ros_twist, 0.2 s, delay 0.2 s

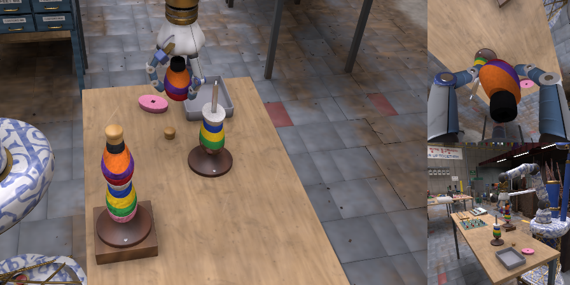R 470 -160 1044, 0 0 -100, -10 100 0, 59, tips 0 -37 146, 33 19 147, -32 18 146. Base. Camera 46 -844 1610, 45 59 -67, 82 -56 6

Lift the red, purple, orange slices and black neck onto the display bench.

twist: {linear: {x: -0.039, y: 0.013, z: -0.225}, angular: {x: 0.00, y: 0.00, z: 0.00}}
gripper: {position: 0.044}
thumb: {thumb_x: 0.000, thumb_y: 0.000, thumb_z: 0.000}
index: {index_x: 0.000, index_y: 0.000, index_z: 0.000}
middle: {middle_x: 0.000, middle_y: 0.000, middle_z: 0.000}
cmd_vel: {linear: {x: 0.000, y: 0.000}, angular: {z: 0.00}}
